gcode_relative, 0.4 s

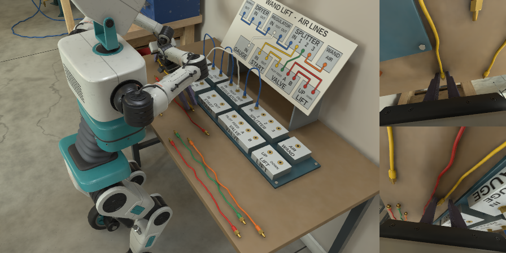R 413 14 817, 12 -56 -82, 98 20 0, 35. L 490 444 817, 10 56 -82, -99 17 0, 20. Base. Camera -276 -1005 1783, 42 62 -67, 83 -55 0

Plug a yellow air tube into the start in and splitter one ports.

T1 G91 G1 X0.0 Y0.0 Z0.0 A0.0 B0.0 C0.0 S0.0
T2 G91 G1 X0.0 Y0.0 Z0.0 A0.0 B0.0 C0.0 S0.0
